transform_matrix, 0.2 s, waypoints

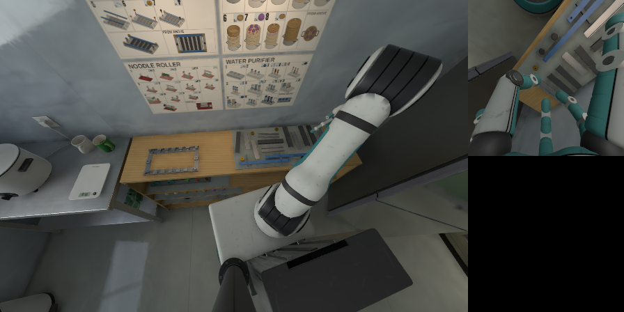R 361 -479 1060, 0 0 -100, 91 -41 0, 37, tips 0 -27 147, 113 -37 129, 15 22 147, -16 22 146, -112 -37 129. Base. Camera 6 164 1685, 49 -15 -86, -30 -96 0
matrix: 0.408 0.913 -0.002 0.361 0.913 -0.408 0.003 -0.479 0.002 -0.003 -1.000 1.060; gripper: 0.037; thumb: 0.000 -0.027 0.147; index: 0.113 -0.037 0.129; middle: 0.015 0.022 0.147; ring: -0.016 0.022 0.146; little: -0.112 -0.037 0.129
base: 0.000 0.000 0.000

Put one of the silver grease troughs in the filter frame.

matrix: 0.408 0.913 -0.002 0.362 0.913 -0.408 0.004 -0.479 0.003 -0.004 -1.000 1.040; gripper: 0.038; middle: 0.016 0.022 0.147; ring: -0.016 0.021 0.147; little: -0.113 -0.037 0.130
